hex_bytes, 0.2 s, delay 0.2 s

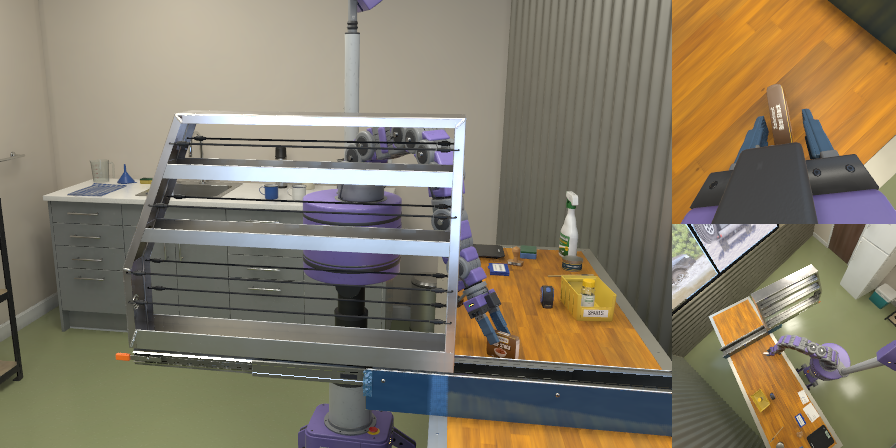R 448 738 1662, 42 82 -40, -69 0 -73, 50. Base. Camera 800, 0 25 97, 100 0 0

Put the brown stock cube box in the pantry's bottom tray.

8057FE80A80080080076C800800800
